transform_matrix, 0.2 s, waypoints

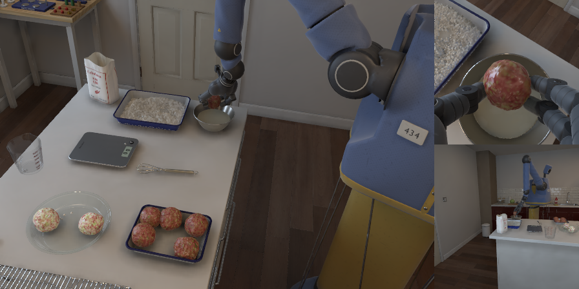R -80 -775 1017, -30 -45 -84, -82 57 -1, 49, tips 0 -36 176, 15 38 178, -15 33 178. Base. Camera 1088 -60 1890, -67 -40 -62, -55 83 6
matrix: -0.484 -0.821 -0.303 -0.080 -0.689 0.571 -0.447 -0.775 0.540 -0.008 -0.841 1.017; gripper: 0.049; thumb: 0.000 -0.036 0.176; index: 0.015 0.038 0.178; middle: -0.015 0.033 0.178
base: 0.000 0.000 0.000

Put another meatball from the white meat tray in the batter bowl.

matrix: -0.479 -0.821 -0.311 -0.083 -0.686 0.571 -0.451 -0.775 0.548 -0.002 -0.837 1.017; gripper: 0.034; thumb: 0.000 -0.032 0.176; index: 0.015 0.034 0.177; middle: -0.015 0.032 0.177
